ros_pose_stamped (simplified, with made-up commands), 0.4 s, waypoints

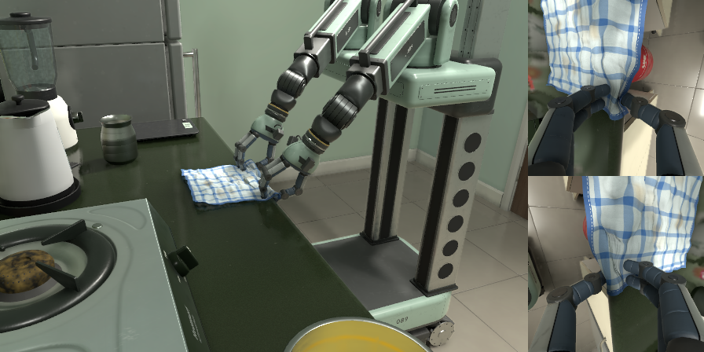R 525 157 4, 51 7 -86, 86 0 51, 17, tips 0 -15 143, 12 18 145, -12 21 145. L 524 327 3, 56 -19 -81, -82 0 -57, 17, tips 0 15 143, 12 -15 144, -12 -22 145. Camera 861 1181 462, -32 -86 -41, -94 35 0
right_pose: {position: {x: 0.5254, y: 0.1572, z: 0.0042}, orientation: {x: 0.674, y: 0.689, z: 0.211, w: 0.165}}
right_gripper: {position: 0.0175}
right_thumb: {thumb_x: 0.0000, thumb_y: -0.0152, thumb_z: 0.1427}
right_index: {index_x: 0.0115, index_y: 0.0179, index_z: 0.1449}
right_middle: {middle_x: -0.0115, middle_y: 0.0208, middle_z: 0.1449}
left_pose: {position: {x: 0.5241, y: 0.3272, z: 0.0029}, orientation: {x: -0.651, y: 0.692, z: -0.274, w: 0.145}}
left_gripper: {position: 0.0172}
left_thumb: {thumb_x: 0.0000, thumb_y: 0.0153, thumb_z: 0.1427}
left_index: {index_x: 0.0115, index_y: -0.0155, index_z: 0.1444}
left_middle: {middle_x: -0.0115, middle_y: -0.0224, middle_z: 0.1454}

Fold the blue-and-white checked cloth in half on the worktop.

right_pose: {position: {x: 0.5253, y: 0.1571, z: 0.0002}, orientation: {x: 0.672, y: 0.681, z: 0.227, w: 0.182}}
right_gripper: {position: 0.0250}
right_thumb: {thumb_x: 0.0000, thumb_y: -0.0223, thumb_z: 0.1450}
right_index: {index_x: 0.0115, index_y: 0.0219, index_z: 0.1465}
right_middle: {middle_x: -0.0115, middle_y: 0.0233, middle_z: 0.1466}
left_pose: {position: {x: 0.5251, y: 0.3270, z: 0.0017}, orientation: {x: -0.652, y: 0.692, z: -0.274, w: 0.144}}
left_gripper: {position: 0.0226}
left_thumb: {thumb_x: 0.0000, thumb_y: 0.0185, thumb_z: 0.1446}
left_index: {index_x: 0.0115, index_y: -0.0184, index_z: 0.1460}
left_middle: {middle_x: -0.0115, middle_y: -0.0224, middle_z: 0.1465}
